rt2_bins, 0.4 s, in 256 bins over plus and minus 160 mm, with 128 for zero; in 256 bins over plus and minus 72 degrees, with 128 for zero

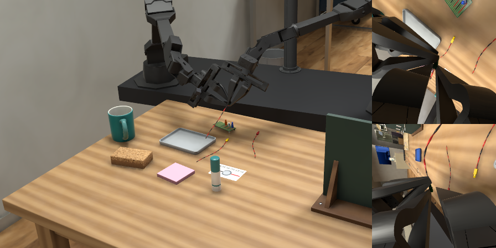R 456 20 116, 2 87 -50, 34 -47 -81, 10. L 475 39 128, 56 -32 -77, -3 91 -40, 6. Camera 1861 679 791, -78 -45 -43, -47 88 -7

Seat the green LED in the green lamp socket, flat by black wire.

0 127 129 129 129 128 129 218 128 128 128 128 128 128 255
